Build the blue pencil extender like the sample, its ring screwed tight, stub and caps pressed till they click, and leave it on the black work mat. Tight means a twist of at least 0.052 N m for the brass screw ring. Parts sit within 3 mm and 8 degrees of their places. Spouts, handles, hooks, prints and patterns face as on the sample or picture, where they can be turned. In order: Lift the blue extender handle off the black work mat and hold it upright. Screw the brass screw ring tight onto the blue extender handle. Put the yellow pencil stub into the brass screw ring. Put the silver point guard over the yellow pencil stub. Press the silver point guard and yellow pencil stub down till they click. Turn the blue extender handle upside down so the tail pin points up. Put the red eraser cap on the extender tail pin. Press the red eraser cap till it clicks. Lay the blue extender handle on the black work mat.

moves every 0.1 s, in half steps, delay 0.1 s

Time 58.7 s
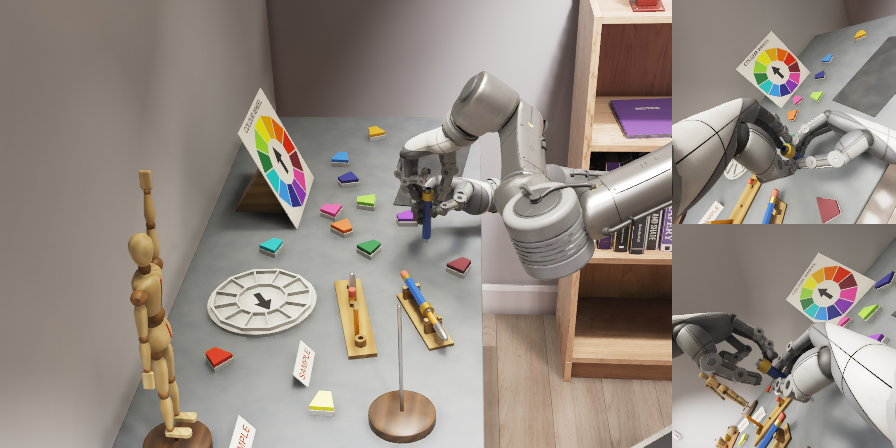C531 R530730637448494415416491553008t516537634i525561636m507561635r489560631e665742674 L530720635498600500594502466025t515470634i526429636m507428635r489457571e563681538

Rt496526490 L504498501501442502500t499500500i500501500m500499500r500500501
Rt496526490 L504498501t500498500i500502500m500501500r500500499
Rt496526490 Lt500495499i500503499m500503499r500499497
Rt496526490 L502498499498500501500t500502501i500499500m500501501r500500501
Rt496526490 Lr500500502
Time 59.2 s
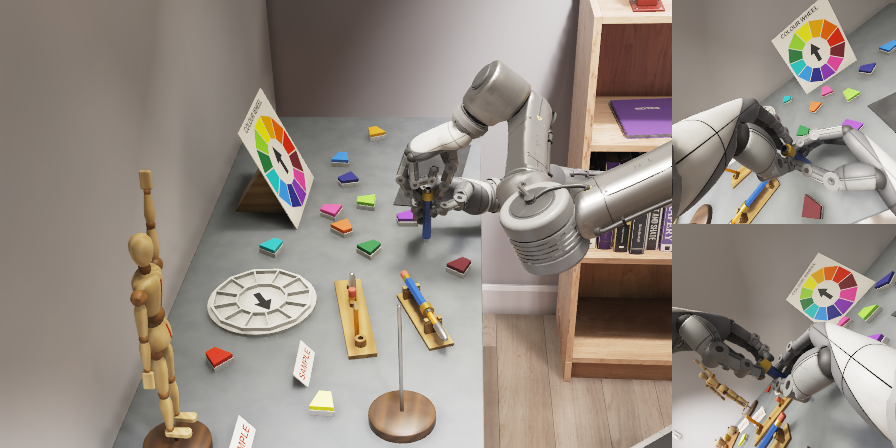C531 R530730637448494415416491553008t516537634i525561636m507561635r489560631e665742674 L530720635497600499600503491018t516465633i525432635m507431634r489456569e564685545

Rt496526490 Lt499505501m500499501
Rt496526490 Lt500502500
Rt496526490 Lt500499500m500501500
Rt496526490 Lt501495500i500504500m500504500
Rt496526490 L502496501t501495500i500505500m500505500
Rt496526490 Lt501495500i500505500m500506500
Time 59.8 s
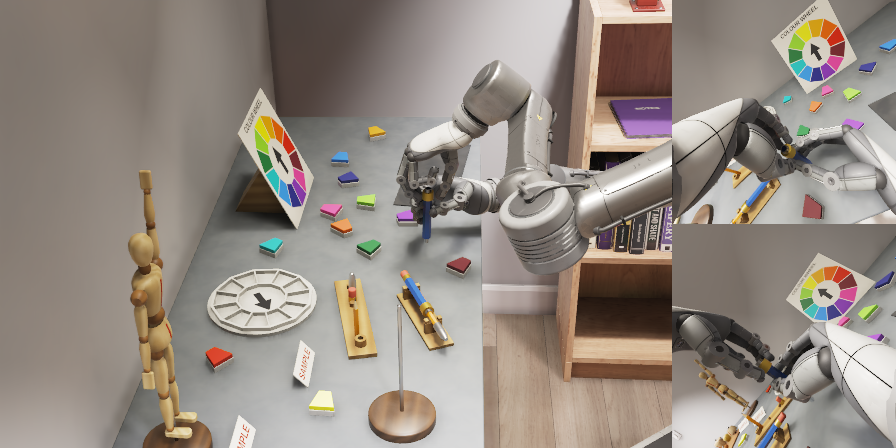C531 R530730637448494415416491553008t516537634i525561636m507561635r489560631e665742674 L530720635497600499600503491019t516467634i526432635m507432636r489456571e564684546

Rt496526490 Lt501495500i500505500m500506500
Rt496526490 L502498501t500501500i500501500m500506500
Rt496526490 Lt500496499i499502499m500502499
Rt496526490 L502498501500528500500t501490497i499504499m500502498r500500497e495484474
Rt496526490 L502500501498570499500t501489497i499504499
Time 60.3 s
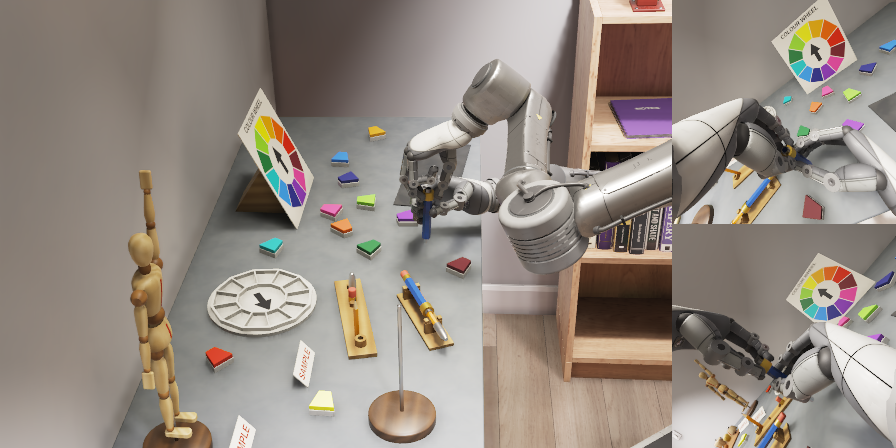C531 R530730637448494415416491553008t516537634i525561636m507561635r489560631e665742674 L530720636497600499600503491014t516466635i526435636m507437636r489456571e564684546

Rt495526490 L501498498496598499500t501492498r500500497
Rt495525490 L501498498497606497500m499503498r500500497
Rt495525490r500496498 L501498498499608498500t501491497r500500497e492434440
Rt495525490 L502498501499608498500t501490497i500505498r500500497
Rt495526490 L502498501499606498500t501491497m500503499r500499497
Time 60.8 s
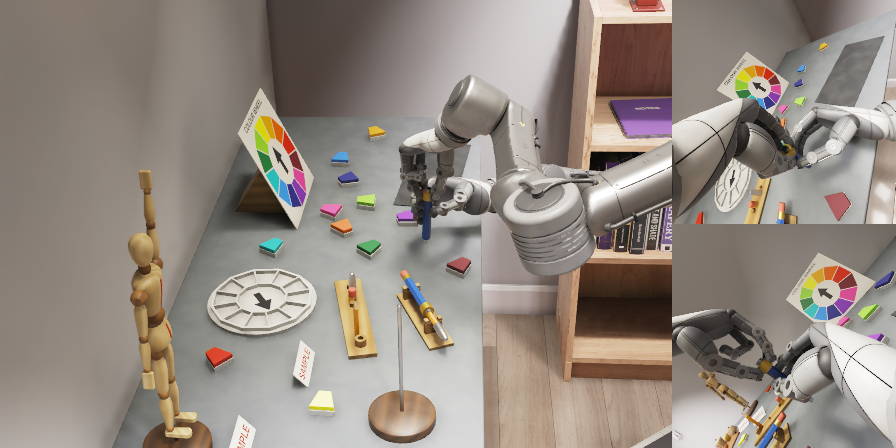C531 R530730637448494415416491553008t516537634i525561636m507561635r489560631e665742674 L530720635497600498553500415012t516464634i525435636m506437635r489456566e561668527

Rt495526490r500497499 L499498502499600498500t500491497i499505498r500499497
Rt495526490 L499498502499598498500t500491497r500499497e483460541
Rt495526490 L501498502497600497500t500491498r500499497
Rt495525490 L503496503497602497500t500492498
Rt495525490 L505496504497606497500t500492498r500499499
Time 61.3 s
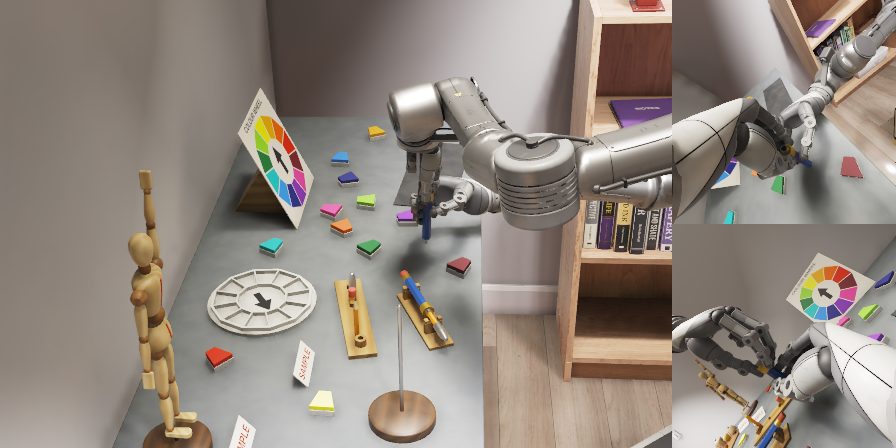C531 R530730637448494415416491553008t516537634i525561636m507561635r489560631e665742674 L529720636496600498464497407012t516464634i525434635m506437635r489455561e557658539

Rt495525490 L507498504497608497500t500491498
Rt495526490 L507496504495608496500t500491498
Rt495525490r500496498 L506496502495594496500t500495498i500503499m500502499
Rt495525490 L506496502496558499500t500499500i500501500m500501500
Rt495526490 L506498500496524499500t500501500i500499500m500499500
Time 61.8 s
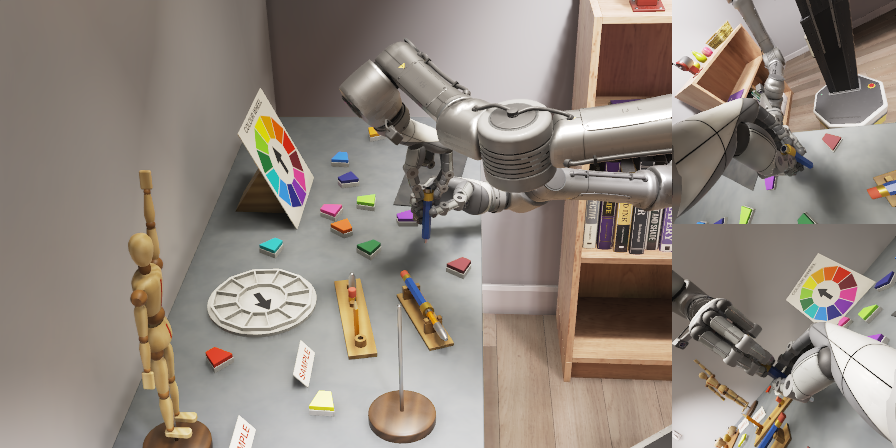C531 R530730637448493415416491553008t516537634i525561636m507561635r489560631e665742674 L530720636497600500406497466012t516464634i526434635m507437635r489454561e556659561

Rt495526490r500497499
Rt495526490 L503498497500494500500i500498500m500498500e499496502
Rt495525490 L502498499499480502500t500500499m500498500e499496481
Rt495525490 L502498499501458502500t500503499i500496500m500496500
Rt495525490 L502500499504428501500t499506499i500496500m500494500r500502504
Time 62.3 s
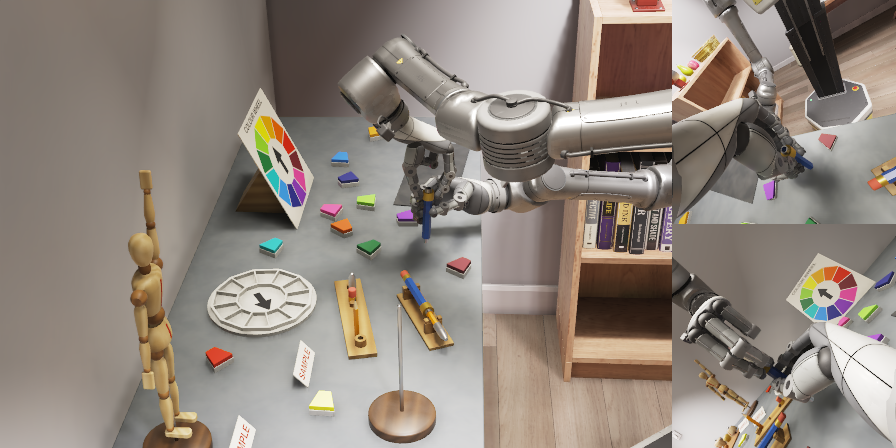C531 R530730637448493415416491553008t516537634i525561636m507561635r489560631e665742674 L530720637497600499406497466017t516467634i526432635m507434635r489454561e556658560

Rt495525490 L499498496504406501500r500501506e498504400
Rt495525490 L499498496504398501500t500502500i500498500m500497500r500501506
Rt495525490 L501496496506398502500t500500501r500501506
Rt495525490 L502498499506398502500m500499500r500501505
Rt495525490 L504498499506402502500
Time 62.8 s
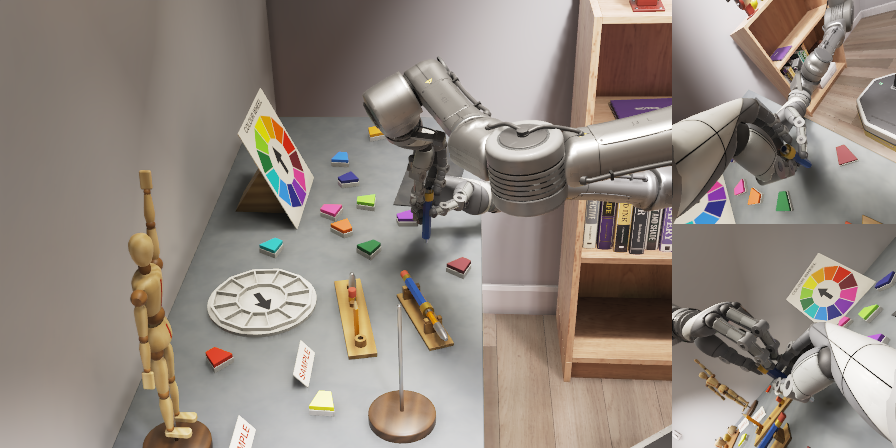C531 R530730637448494415416491553008t516537634i525561636m507561635r489560631e665742674 L530720636497600497457496410027t515471634i526428635m507429635r489456568e557658539

Rt495525490 L506498500508404502500e519538445
Rt495525490 L506498502507406504500
Rt495525490 L504498501505402504500
Rt495525490 L504498501505398504500
Rt495525490 L504498501505396504500
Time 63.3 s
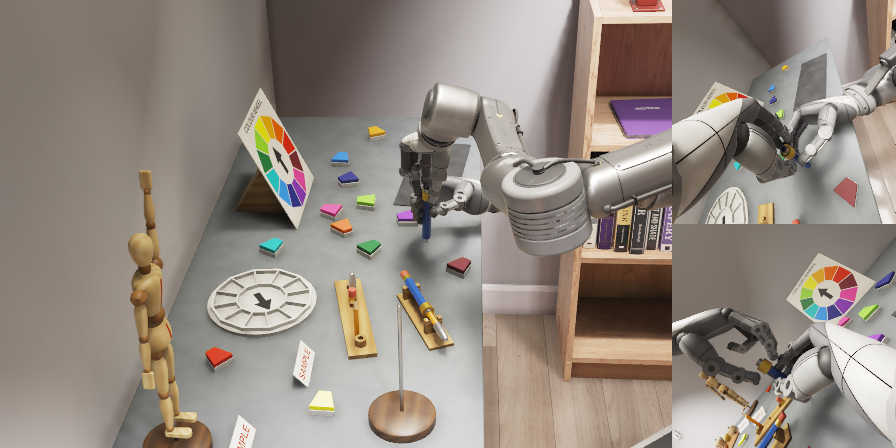C531 R530730637448494415416491553008t516537634i525561636m507561635r489560631e665742674 L530720635498600498551499414027t515471634i526428635m507428635r489456571e562670528

Rt495525490 L503496503505396505500t500498500i500502500m500501500
Rt495525490 L501498502503396505500t500496499
Rt495525490 L502498501501402502500t501491498i500504499m500503499r500500497
Rt495525490 L504496501499438502500t500499500i500501500m501500500r500500501
Rt495525490 Lt500502500i500499500m500500501r500500501
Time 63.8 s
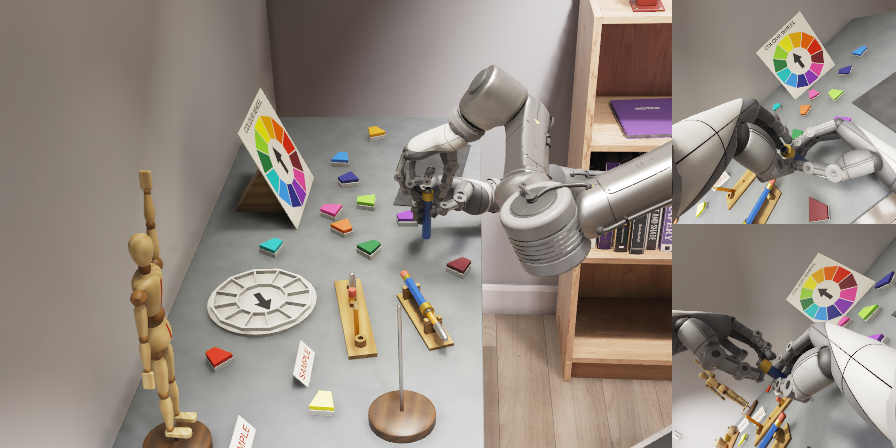C531 R530730637448494415416491553008t516537634i525561636m507561635r489560631e665742674 L530720636498600500599502487019t516465633i526431635m507430635r489456570e563684545

Rt495525490 L502498499499496502500t499504501
Rt495525490
Rt495525490
Rt495525490
Rt495525490 Lt500498500i500501500m500503499
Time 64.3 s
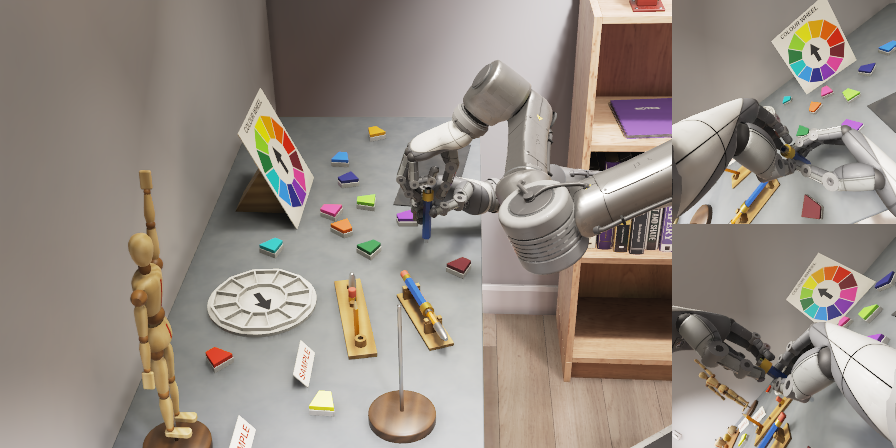C531 R530730637448494415416491553008t516537634i525561636m507561635r489560631e665742674 L530720636497600500600503491024t515469634i526429635m507429636r489456571e564684545

Rt495525490 Lt501494500i500504500m500506499
Rt495525490 L502498499499500502500
Rt495525490 Lt501495500i500504500m500505500
Rt495525490 Lt500500499i500504500m500504500
Rt495525490 Li500505500m501500500
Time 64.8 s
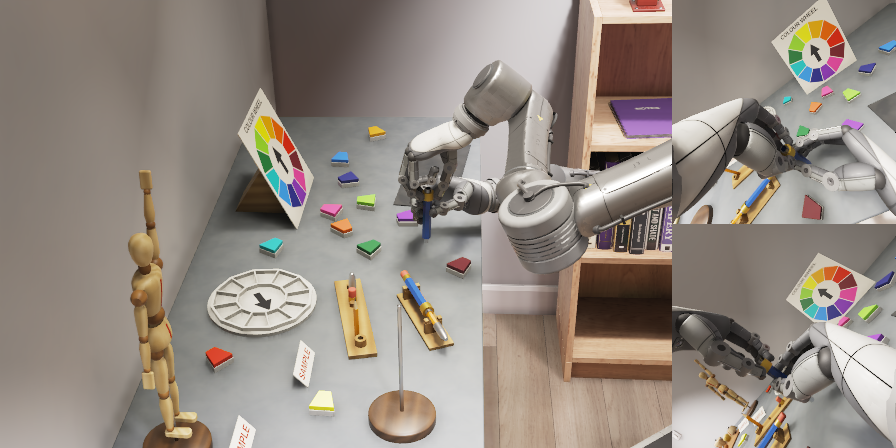C531 R530730637448494415416491553008t516537634i525561636m507561635r489560631e665742674 L530720636496600499600504491014t516465635i526433635m507435635r489456571e564684546

Rt495525490 L501498498500506500500t500496499i500500499m500501499
Rt495525490 L500498500498544499500t501491498i499501499m500502499r500500498e493476459
Rt495525490 L502498501496584499500r500500497
Rt495525490 L502498499496604499500t501492498i499503499m500503499r500500497
Rt495525490 L501496498497608497500t501492498m500504498r500500497
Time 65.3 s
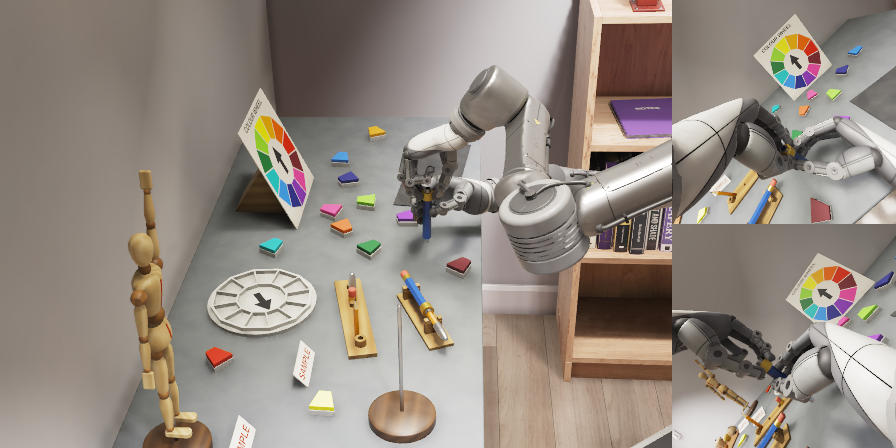C531 R530730637448494415416491553008t516537634i525561636m507561635r489560631e665742674 L530720636496600498588502452013t516463634i525434635m507435635r489456569e562677534

Rt495525490 L500498500499608498500t501491498i499504499r500500497e489426449
Rt495525490 L501498502499608498500t501491498r500500497
Rt495525490 L502498501499604498500t501491498r500500497e484424500
Rt495526490 L499496502499600498500t501491498i500505499r500499497
Rt495526490 L501498502497600497500
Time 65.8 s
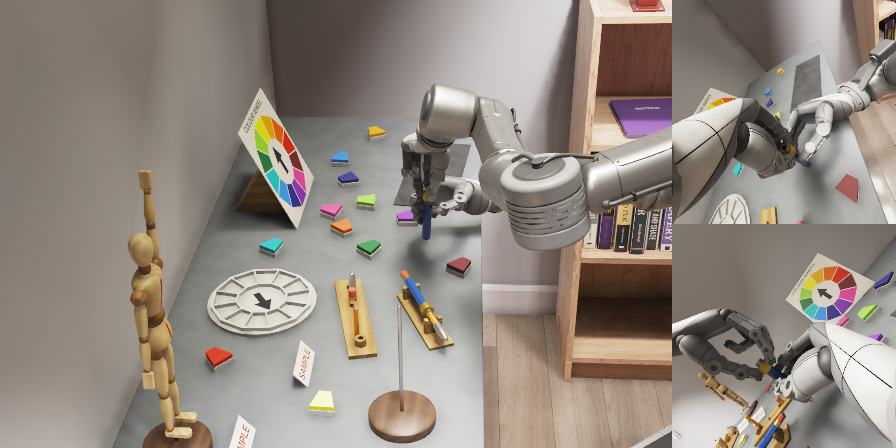C531 R530730637447494415416491553008t516536634i525560635m506560635r489559631e665742674 L530721635496600498510498401011t516462634i525433635m507438634r489456564e559658529

Rt495526490 L503496503497602497500t500492498i500507498m500501500r500499497
Rt495527490 L505496505497606497500t500493498r500499498
Rt495527490i498488496 L507496506497608497500t500492498
Rt495527490 L507496504497578497500t500492497i498509497m500499501r500498499
Rt495528489i498489496m500497499 L508496502497536497500t500492497
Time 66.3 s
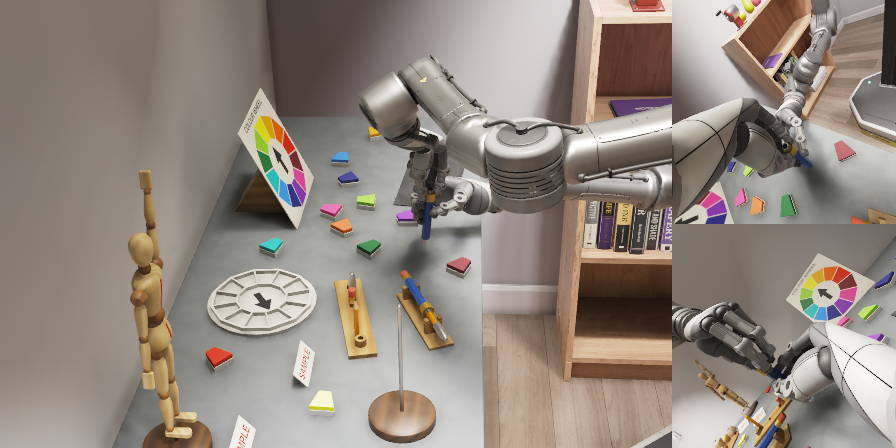C531 R530730637447493415416491553008t516535635i525559635m506560635r489559631e665742673 L530720636496600500427497432010t517462634i526433636m507440633r489454561e556658549

Rt495528489 Lt500492498
Rt495528489 Lt500492498m500498501
Rt495528489 Lt500491498
Rt495528489 Lt500491498
Rt495528489 Lt500492498i500508498
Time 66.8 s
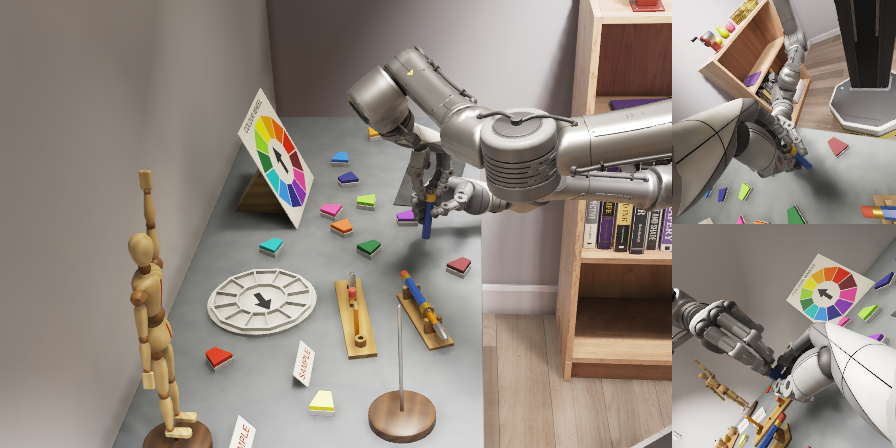C531 R530730637447493415416490553008t516535635i525559635m507560635r489559631e665742673 L530720636497600499422497438010t516462634i525433635m506440634r489453560e556658551

Rt495528489 Lt500497499i500503499m500499501
Rt495528489i498490496 Lt500500499i499500500m500499500
Rt495528489 Lt500501500i500499500
Rt495528489 Lm500498500
Rt495528489 Lt500501500i500499500m500497501
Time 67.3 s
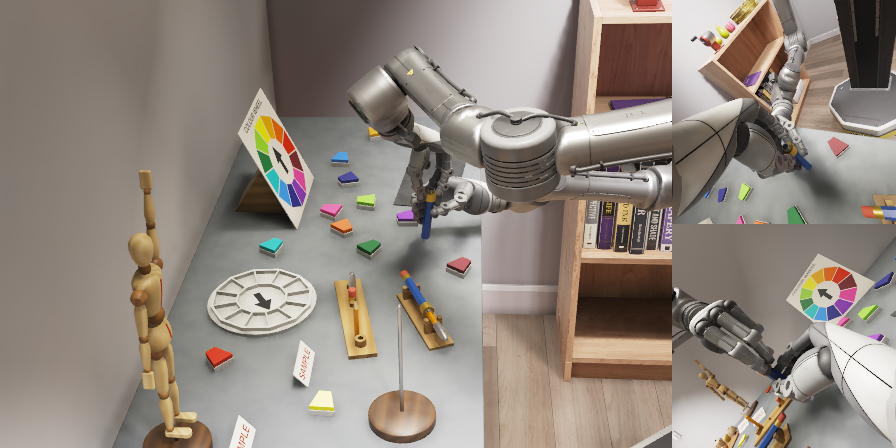C531 R530730637447493415416490553008t516535635i525559635m507560635r489560631e665742674 L530720636497600499421497438012t516464634i525431636m506441633r489453560e556658551

Rt495528489 Lt500502500i500498500m500496501
Rt495528489 Lt499506499i500495499m500490501r500501502
Rt495528489 Lt499507499m501486501r500502505
Rt495526490i497487495m500495498 Lt499506499i500498500m501491501r500501506
Rt495526490 Lt500502500i500501500r500501506
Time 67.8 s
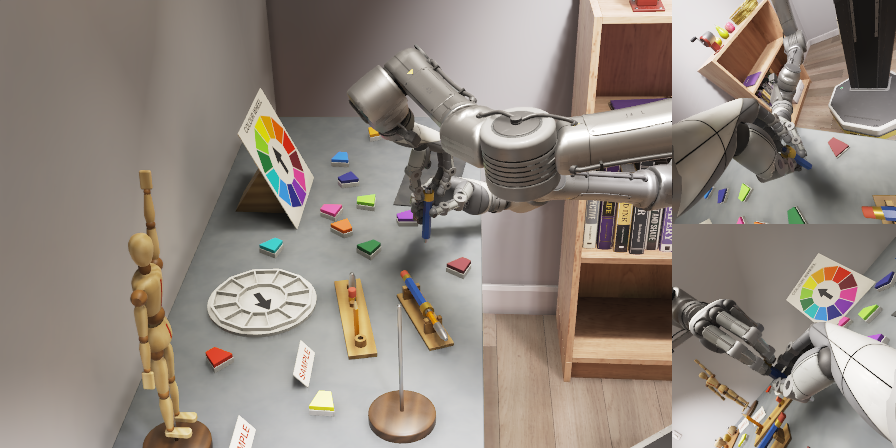C531 R530730637448494415416491553008t516537634i525561636m507561635r489560631e665742674 L530720636497600499421497438027t515470634i525426635m507429634r489455564e556658551

Rt495526490i498486494 L502486501m500500501r500501505
Rt495525490 L502468501t500499501r500502504
Rt495525490 L504458499r500501503
Rt495525490r500496498 L504456499
Rt495525490 L504468499
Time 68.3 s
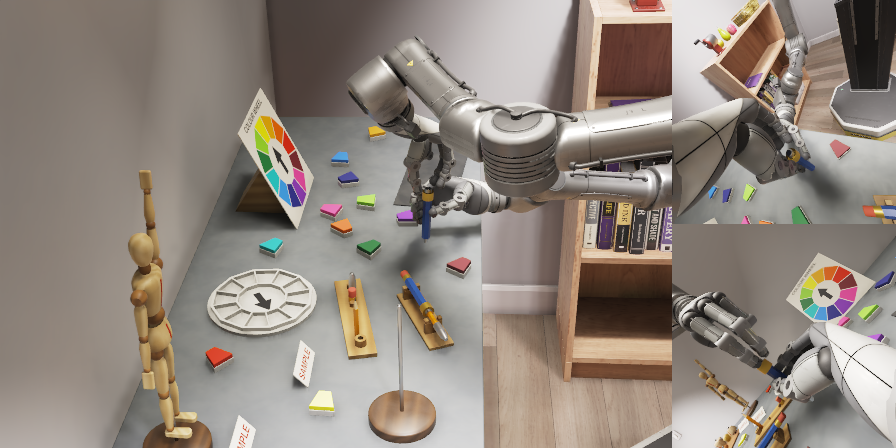C531 R530730637448494415416491553008t516537634i525561636m507561636r489560631e665742674 L531714636497600499421497438028t515471634i525428635m507427635r489456571e555655551

Rt495525490
Rt495525490
Rt495525490
Rt495525490
Rt495525490 Lt500502500i500497501m500502499
Rt495525490r500497499 Lt498511502i499486503m499513490
Rt495525490 Lt496525501i496472502m499521472
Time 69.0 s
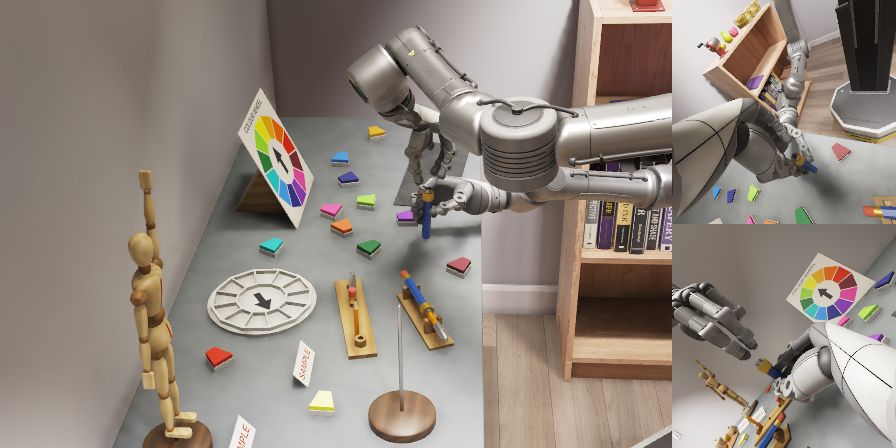C531 R530730637448494415416491553008t516537634i525561636m507561636r489560631e665742674 L531711636497600499421497438029t515472635i525425636m507429634r489456571e555654550

Rt495525490 Lt495533499i494469499m500522455
Rt495525490r500496498 Lt496527497i494476496m502511460
Rt495525490 Li495488497m500501478
Rt495525490 Lm500500491
Rt495525490
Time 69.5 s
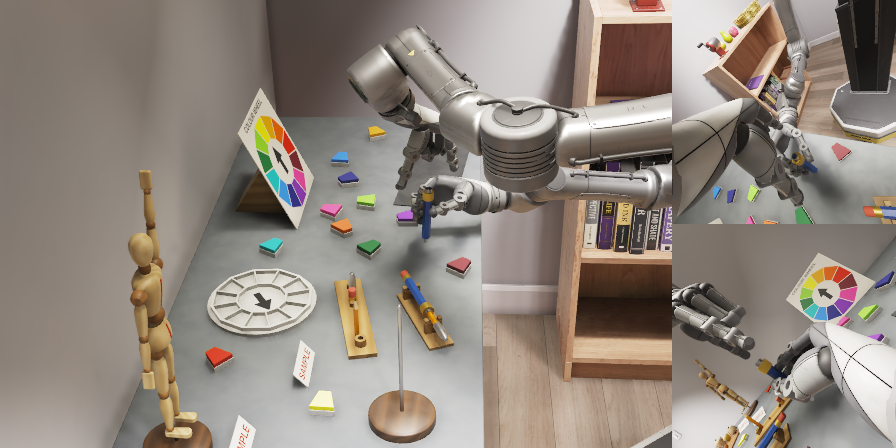C531 R530730637448494415416491553008t516537634i526561636m507561636r489560631e665742674 L531711636497600499421497438072t509509633i517389635m506452583r489456571e555654550

Rt495525490r500497499 Lt500498501i499503501
R502496499499500496500t495525490 L496498491500494500500t501495501i500507501m500500499
R504496499501500490500t495525490 L488500476500488500500t502491501i500510501e499494481
R507496498501500490500t495525490r500496498 L478504459502484501500t502491500i500510500
R504496499502500494500t495525490 L471506446502484501500i500510500
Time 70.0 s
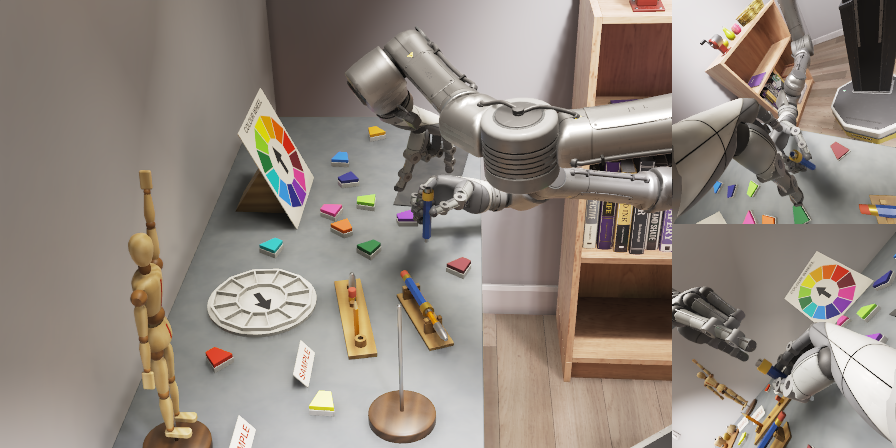C531 R530730637447496415415495553008t516537634i526561636m507561636r490560631e666743667 L528712633497600499425497434062t510503634i517398636m507453580r489456571e555653545

Rt495525490 L468508442501488498500i500510496
Rt495525490r500497499 L466508443501490498500t501498499i500510493
R502500501t495525490 L468510443500490500500t501494499i500510490
Rt495525490m499494497 L468508443500490500500t502491496i500509492
Rt496525490 L468508442500490500500t502490492i500509495e504500476
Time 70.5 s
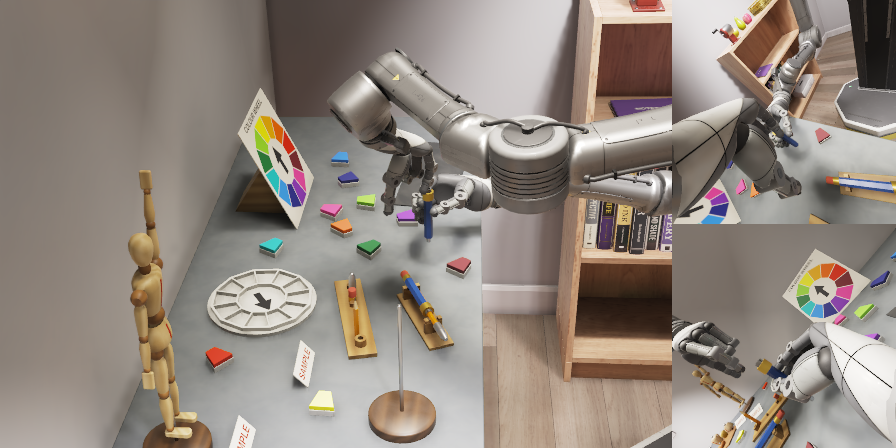C531 R530730637447497415415496553008t516537634i526561636m507561636r490560631e666743667 L519715618498600499433498426043t511494634i517416627m507453580r489456571e557655535

Rt496525490 L468510442500490500500t503490490i501509498e503500480
Rt496525490e497498497 L468510443500492500500t502490492i501510500e504502485
Rt496525490 L468510443498492499500t502490496i501505500
Rt496525490 L466510443498492499500t502492499i501505500
Rt496525490 L468510443500492500500t501494500i500503500
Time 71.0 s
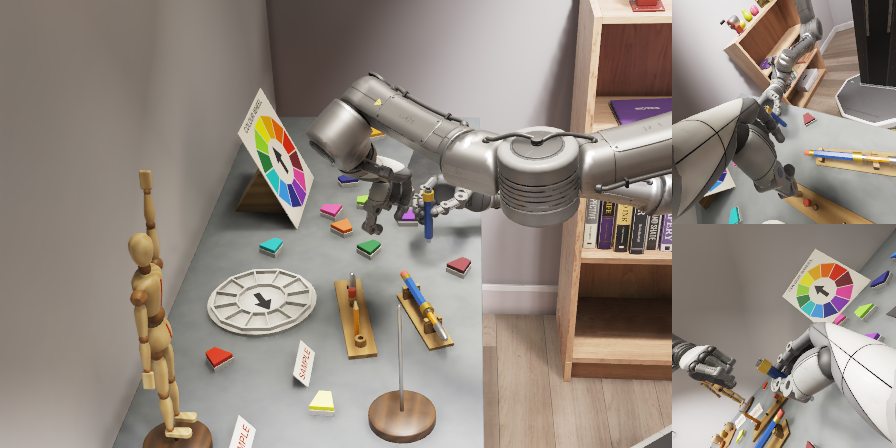C531 R530730637447497415415496553008t516537634i526561636m507561635r490560631e666742666 L510718602499600499439499421021t515477622i518428624m507453580r489456571e558656529

Rt496525490 L469510446500490500500t501495500
Rt496525490 L470510444500490500500
Rt496525490 L468512443500490500500t501495500
Rt496525490 L468514443500490500500t500498499i500503499e498502506
Rt496525490 L469516446500488500500t500499500i500501500
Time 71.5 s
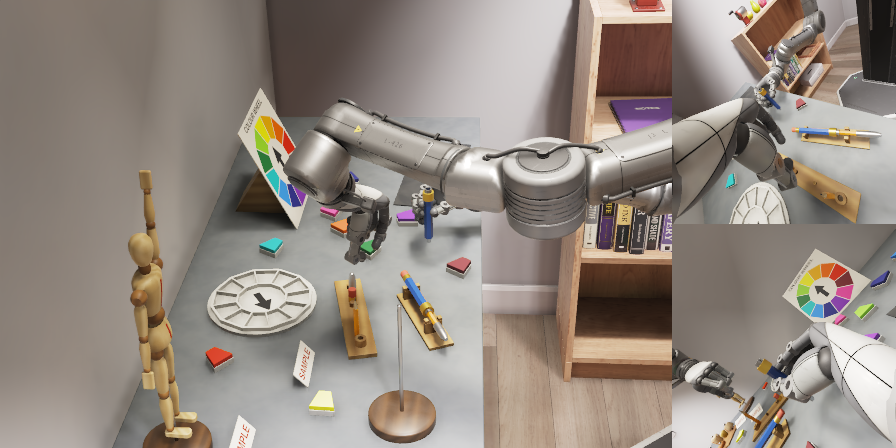C531 R530730637447498415415496553008t516537634i526561636m507561635r490560631e666742666 L500721586500600500447500415012t516470622i518430624m507453580r489456571e559657526

Rt496525490 L471516448500486500500t500499500i500499500
Rt496525490 L478516461498486499500t500498500i500499500
Rt496525490 L489512478498488501500
Rt496525490 L498506493499492502500t500499500
Rt496525490
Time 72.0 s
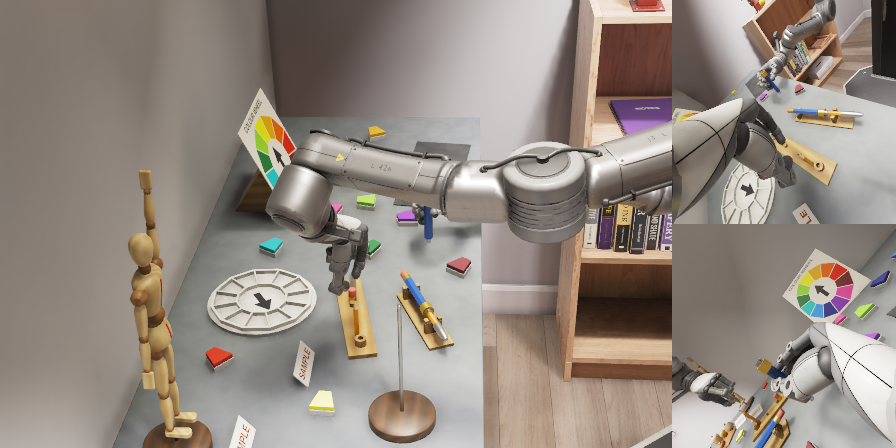C531 R530730637447498415415496553008t516537634i526561636m507561635r490560631e666742666 L494726576500600500457500410010t517468622i518430624m507453580r489456571e560659525

Rt496525490
Rt496525490
Rt496525490
Rt496525490 L504496501
Rt496525490
Rt496525490i497485494
Rt496525490
Rt496525490 L505496504
Rt496525490 L507496504
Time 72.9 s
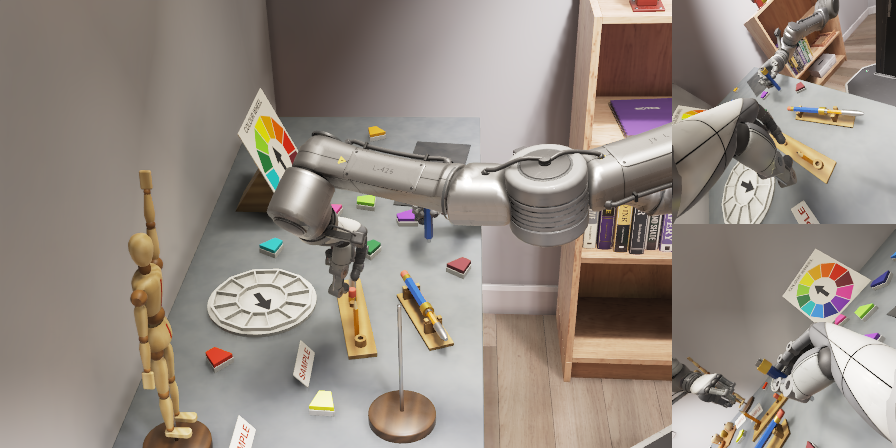C531 R530730637447498415415496553008t516537634i525561636m507561635r490560631e666742666 L494726576500600500457500410010t517468622i518430624m507453580r489456571e560659525

Rt496525490
Rt496525490 L504498501
Rt496525490
Rt496525490 L504504501
Rt496525490 L508522500
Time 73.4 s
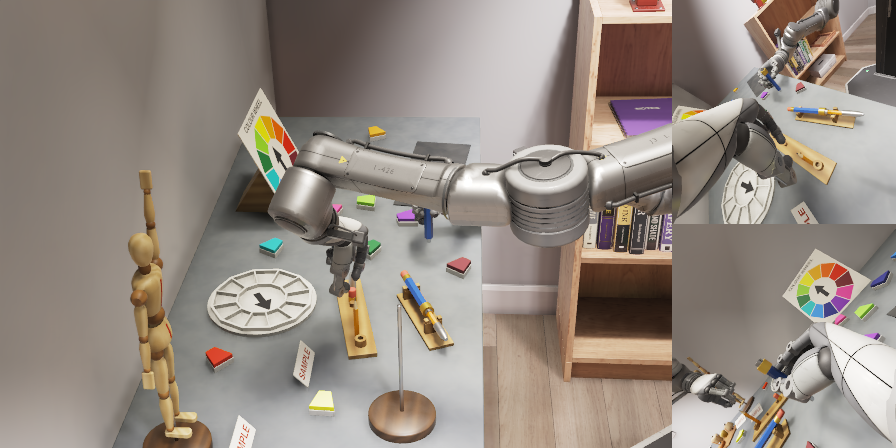C531 R530730637447498415415496553008t516537634i525561636m507561635r490560631e666742666 L494726576500600500457500410010t517468622i518430624m507453580r489456571e560659525

Rt496525490 L511540499
Rt496525490 L511552499
Rt496525490 L509556498
Rt496525490 L506548500
Rt496525490 L506536502e495516526
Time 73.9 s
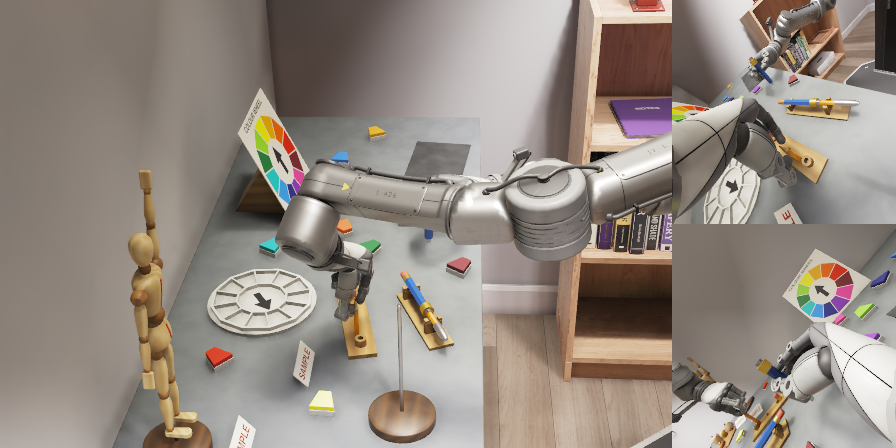C531 R530730637447498415415496553008t516537634i525561636m507561635r490560631e666742666 L496740575500600500457500409010t517468622i518430624m507453580r489456571e561667527

Rt496525490 L504522501
Rt496525490 L504510501
Rt496525490 L504504501
Rt496525490
Rt496525490
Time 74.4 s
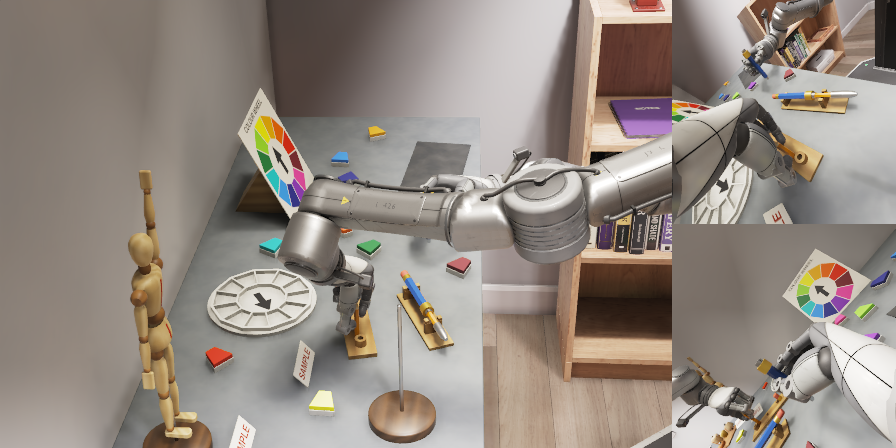C531 R530730637447498415415496553008t516537634i525561636m507561635r490560631e666742666 L496744575500600500457500410010t517468622i518430624m507453580r489456571e561668529

Rt496525490
Rt496525490
Rt496525490
Rt496525490 Lt500498500i500502500
Rt496525490 Lt501496500i501505500
Rt496525490 Lt501495500
Rt496525490 Lt501495500i501505500
Rt496525490 Lt501496500i500505500
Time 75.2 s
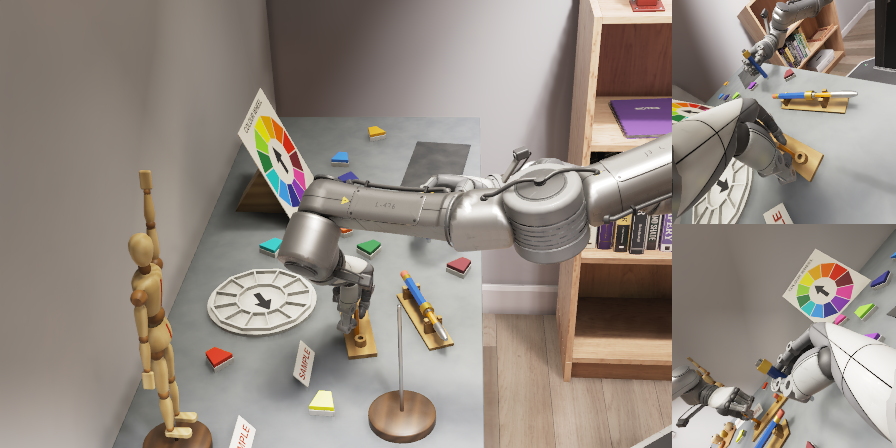C531 R530730637447498415415496553008t516537634i525561636m507561635r490560631e666742666 L496744575500600500457500409003t517463622i519435624m507453580r489456571e561668529

Rt496525491 Lt501496500i500505500
Rt496525491 Lt501496500i500505500
Rt496525490 Lt500499500i500503500
Rt496525490 Lt500498499i500503498
Rt496525490 Lt500494498i501507496m500500497r500500497
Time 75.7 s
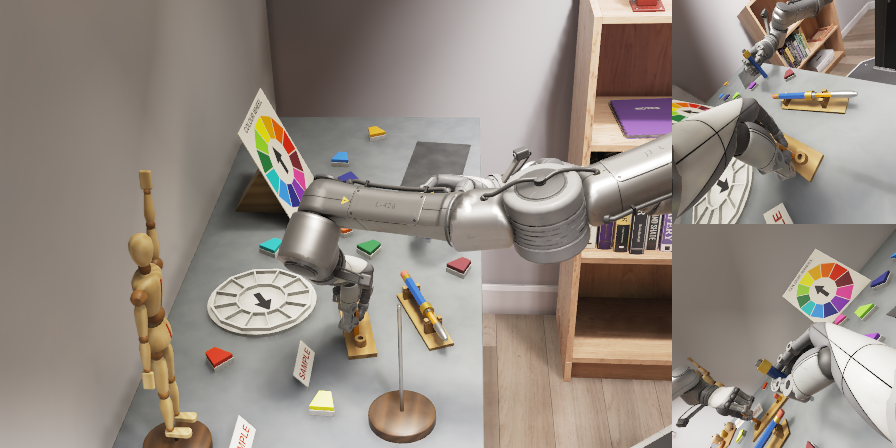C531 R530730637447498415415496553008t516537634i525561636m507561635r490560631e666742666 L496744575500600500457500409000t518460622i519439624m507453580r489456571e561668528

Rt496525490 Lt501490496i502509494
Rt496525490 Lt501491496i502509495m500500496r500500497
Rt496525490 L504496501t501491497m500500497r500500497
Rt496525490 L504492501t500491497m500500497r500500497
Rt496525490 L504488501t500491497m500500497r500500497
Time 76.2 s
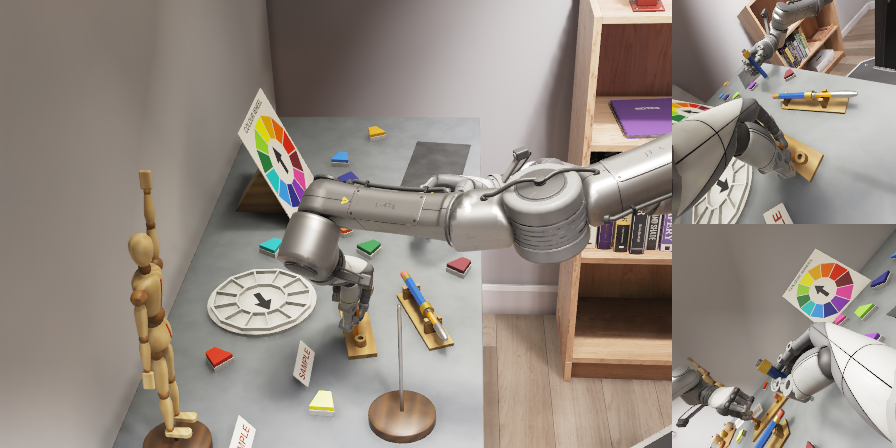C531 R530730637447498415415496553008t516537634i525561636m507561635r490560631e666742666 L496743575500600500458500409000t518459622i520440623m507453575r489456566e561668528

Rt496525490 L504484501t500491497i501509496m500500497r500499497
Rt496525490 L504480501
Rt496525490 L504472501t500491497m500500497r500499497
Rt496525490 L504468501
Rt496525491 L504468501
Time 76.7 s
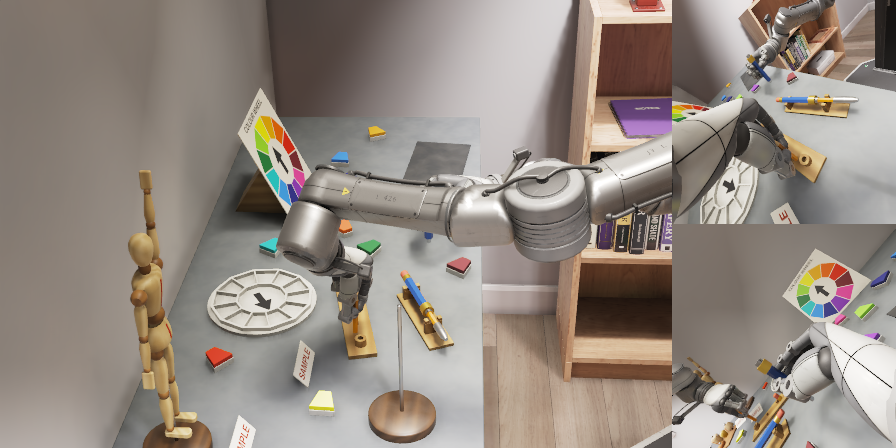C531 R530730637447497415415496553008t516537634i525561636m507561635r490560631e666742666 L496738575500600500458500409000t518459622i519440623m507453570r489455562e561665526

Rt496525491 L506474502t501491497m500499498r500499498
Rt496525490 L506484502
Rt496525490
Rt496525490
Rt496525490
Rt496525490
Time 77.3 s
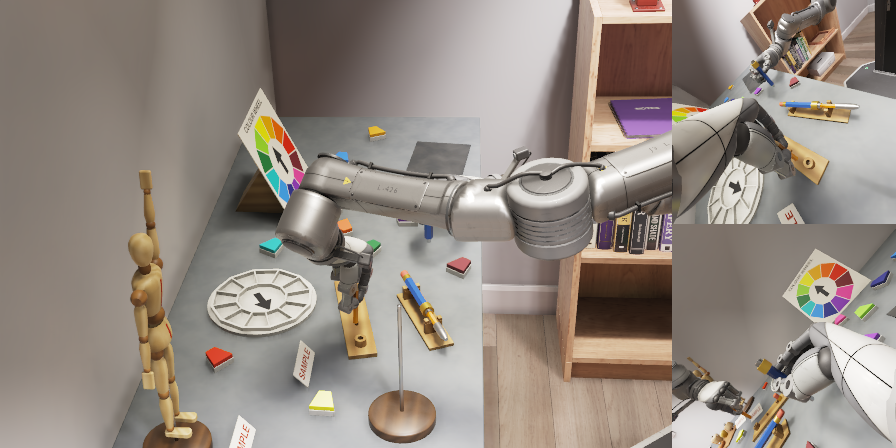C531 R530730637447498415415496553008t516537634i525561636m507561635r490560631e666742666 L496735575500600500457500410000t518459622i519440623m507452568r489454560e561664524

Rt496525490
Rt496525490 L505490505500498500500t501491497m500499499
Rt496525491 L507466512500494500500t501491497
Rt496525491 L516444525501488498500t501491497e501470480
Rt496525490 L529430545501484498500t501491497
Rt496525490 L540430565501482498500t501491497
Rt496525490 L547438579501484498500t501491497
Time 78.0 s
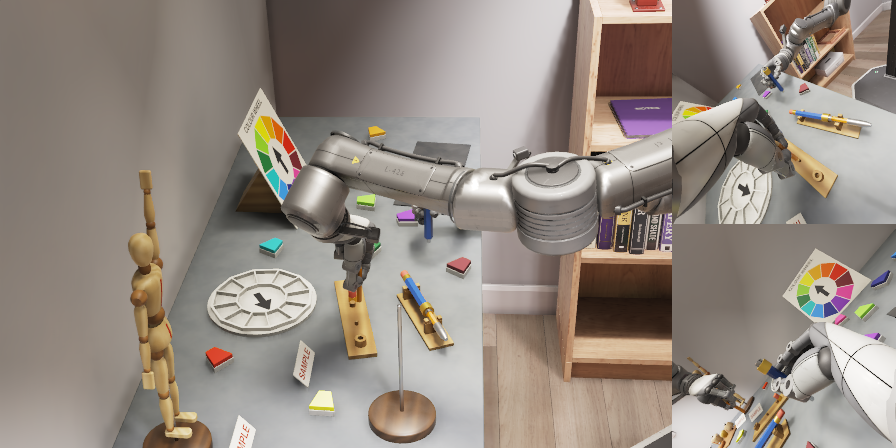C531 R530730637447497415415496553008t516537634i525561636m507561635r490560631e666742667 L500723582501600500466500406000t518459622i519440623m507451567r489454560e562656517

Rt496525490 L548446588501486498500t501491497
Rt496525490 L550454590501486498500t501491497e493472509
Rt496525490 L552458591502486499500t501491497
Rt496525491 L554462591502486499500t500491497
Rt496525491 L554466591502486499500t500491497
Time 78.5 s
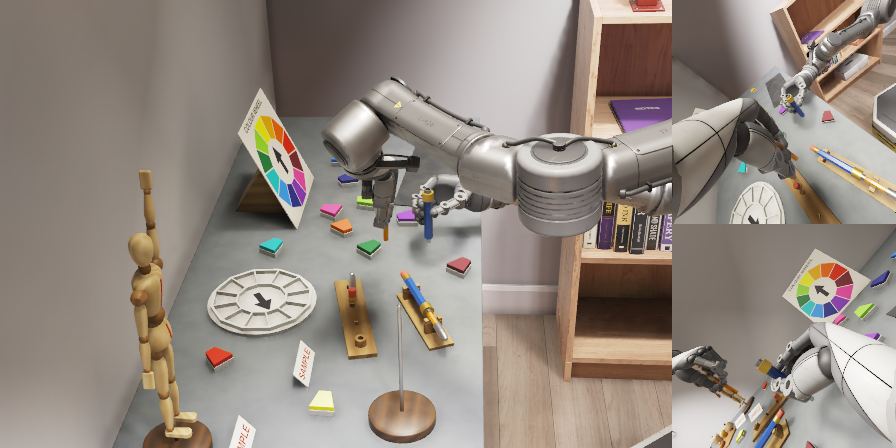C531 R530730637447497415415496553008t516537634i525561636m507561635r490560631e666743666 L512710606502600500479501402000t518459622i519440623m507451567r489454560e561650518

Rt496525490 L555472594502486499500t500491497
Rt496525490 L555478596502484499500t500491497e487486538
Rt496525490e495496503 L555486596503480497500t500491497e486484544
Rt496525490 L549492586503480497500t500491497
Rt496525490 L535506555501482498500t500491497
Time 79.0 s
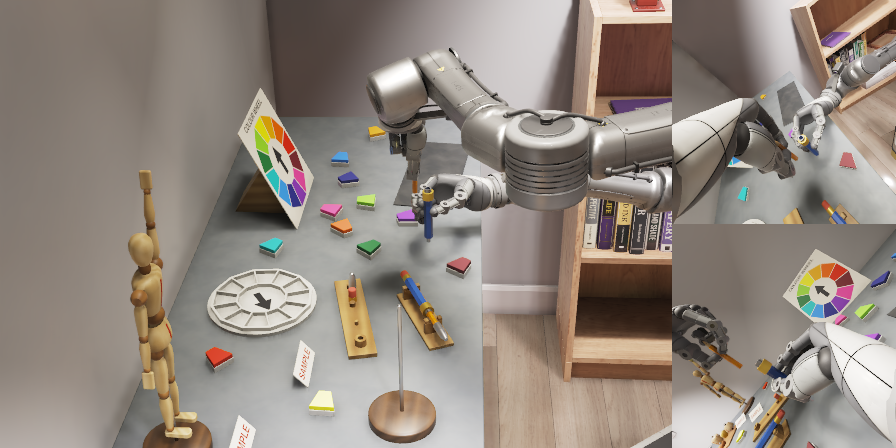C531 R530730637447497415415496553008t516537634i525561636m507561635r490560631e666742666 L526705631505600502495502400000t518459622i519440624m507451567r489454560e558646528

Rt496525491 L517508528502486501500t500491496
Rt496525491 L508506508t500491496
Rt496525490 Lt500491497
Rt496525490 Lt500491497
Rt496525490 Lt500491497
